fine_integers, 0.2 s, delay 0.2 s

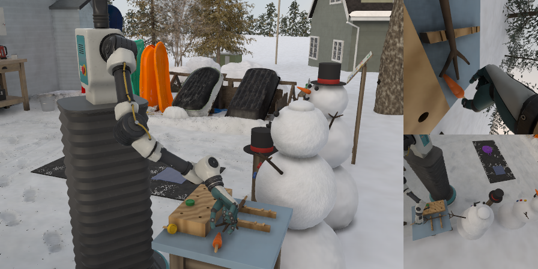R 173 -659 779, -56 -43 -71, 76 -61 -23, 28, tips 15 17 124, 15 77 125, 6 44 74, -10 40 66, -21 39 60. Base. Camera -453 -1617 1451, 48 83 -28, 87 -50 0
17294,-65921,77894,24616,13115,-11435,2827,1541,1689,12450,1521,7671,12534,639,4361,7406,-986,4024,6593,-2105,3923,5954,0,0,0

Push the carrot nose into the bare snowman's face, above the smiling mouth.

15762,-66434,74024,24539,13215,-11397,1886,1546,2353,12452,1525,6936,12536,640,4362,7416,-991,4031,6563,-2077,3928,5961,2,-30,-1
